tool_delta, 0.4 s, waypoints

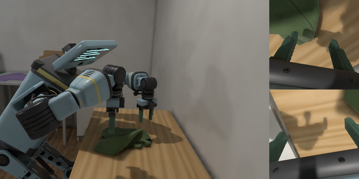R -69 360 769, 0 100 0, -7 0 100, 110. L 93 461 1077, 0 100 0, 80 0 59, 60. Base. Camera 1370, 2 26 97, 100 -6 0

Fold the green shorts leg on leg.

R500500500 L477503559499500496491 B500500500
